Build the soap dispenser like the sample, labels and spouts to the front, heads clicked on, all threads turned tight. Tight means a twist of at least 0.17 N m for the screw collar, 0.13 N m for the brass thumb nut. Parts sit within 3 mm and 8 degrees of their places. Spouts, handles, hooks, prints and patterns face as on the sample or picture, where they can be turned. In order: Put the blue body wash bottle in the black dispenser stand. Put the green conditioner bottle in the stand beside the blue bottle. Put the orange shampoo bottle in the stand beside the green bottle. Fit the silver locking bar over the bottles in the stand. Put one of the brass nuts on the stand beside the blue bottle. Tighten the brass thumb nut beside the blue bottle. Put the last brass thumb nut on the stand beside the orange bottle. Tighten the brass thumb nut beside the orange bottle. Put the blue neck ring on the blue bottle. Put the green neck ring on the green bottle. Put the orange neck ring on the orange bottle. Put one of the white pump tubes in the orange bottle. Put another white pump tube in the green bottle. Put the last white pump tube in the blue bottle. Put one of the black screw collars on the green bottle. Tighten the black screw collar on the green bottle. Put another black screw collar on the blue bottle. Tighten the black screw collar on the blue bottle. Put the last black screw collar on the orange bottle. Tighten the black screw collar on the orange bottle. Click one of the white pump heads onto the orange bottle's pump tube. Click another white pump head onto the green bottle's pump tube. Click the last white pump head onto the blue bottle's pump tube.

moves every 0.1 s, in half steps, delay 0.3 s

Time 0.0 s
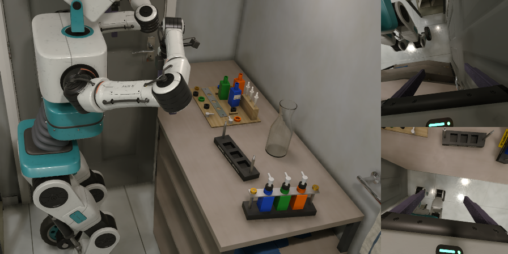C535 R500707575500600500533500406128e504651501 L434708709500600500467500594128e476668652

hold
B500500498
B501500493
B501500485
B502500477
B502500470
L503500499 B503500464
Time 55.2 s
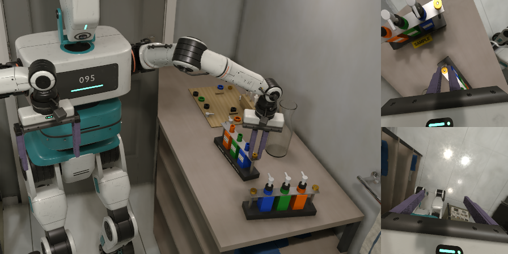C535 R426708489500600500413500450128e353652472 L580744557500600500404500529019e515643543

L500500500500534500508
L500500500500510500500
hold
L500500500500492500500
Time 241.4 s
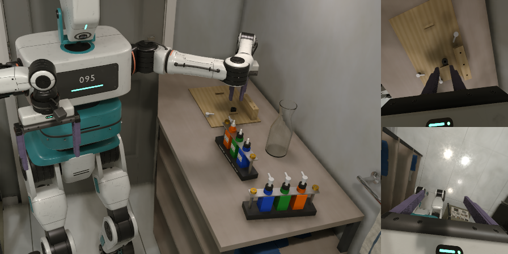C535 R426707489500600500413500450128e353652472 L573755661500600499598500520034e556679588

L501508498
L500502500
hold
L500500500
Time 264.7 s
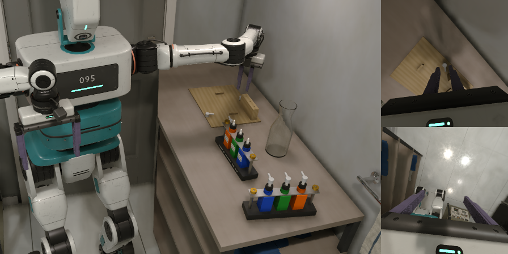C535 R426707489500600500413500450128e353652473 L584756686500600500596500471028e555677618

hold
hold
hold
hold
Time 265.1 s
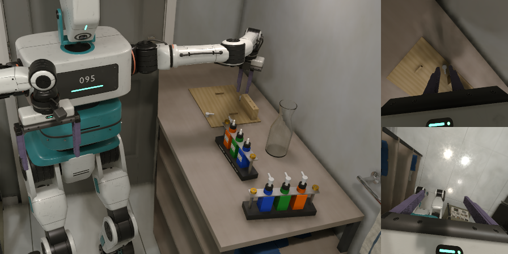C535 R426707489500600500413500450128e353652473 L583757686501600500596499471028e555677618

L500508500
L500516500499502502500
L500528500
L500536500
L498530499
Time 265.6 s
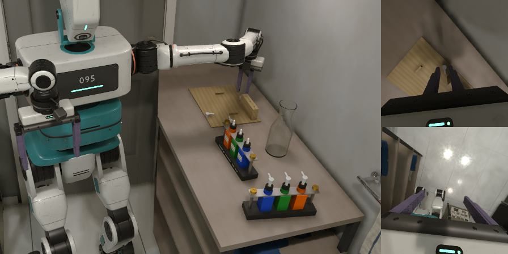C535 R426707489500600500413500450128e353652473 L584759686500600500595500470028e555677618

L500520500
L500510500
hold
hold
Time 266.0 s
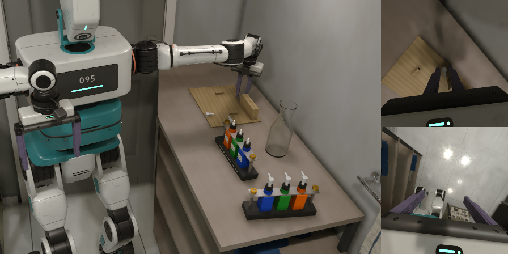C535 R426707489500600500413500450128e353652473 L583765686500600499595500470028e555678620

L501500498500502500482
hold
hold
hold
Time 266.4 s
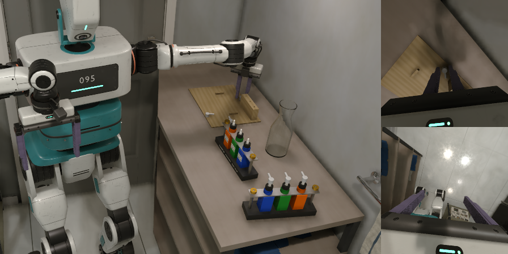C535 R426707489500600500413500450128e353652473 L583766686500600500595500469028e555678620

hold
hold
L500486500
L500470500
L500444494
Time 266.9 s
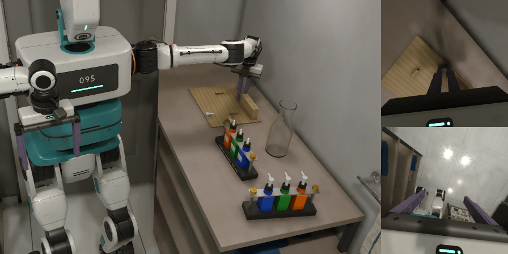C535 R426707489500600500413500450128e353652473 L583766686500600500595500469016e555678620

L497424484500504500500
L492420461500512500500
L486428440500516500500
L482444422499520502500
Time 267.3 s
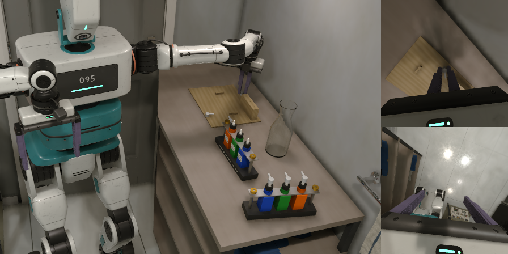C535 R426707489500600500413500450128e353652473 L583752683500600500594500467016e556676615

L479458413499524502500e498488406
L478464408499526502500e492486406
L479468406499528504500e484480410
L478468404499528504500e478484410
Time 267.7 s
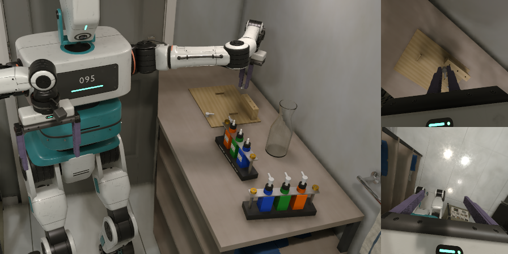C535 R426707489500600500413500450128e353651473 L580741668501600501589499454016e556671596

L478468404499526502500
L479468406497526501500
L479468406497526501500
L479468406499526502500
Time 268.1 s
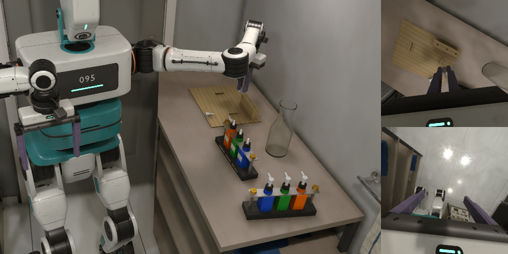C535 R426707489500600500413500450128e353651472 L575733644500600501576500435016e551667575

L477468406499526502500
L477466406499526502500
L479466406499526502500
L479468406499526502500
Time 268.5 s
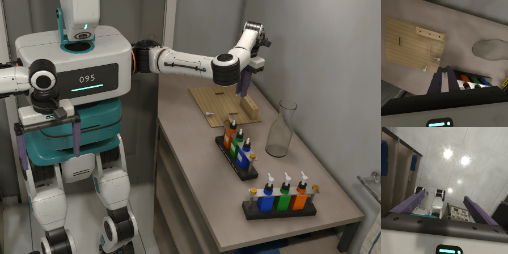C535 R426707489500600500413500450128e353651472 L571726626501600501563500422016e541664557

L478470408497526501500
L482484416497524501500
L484502429499520502500
L491520457499512502500
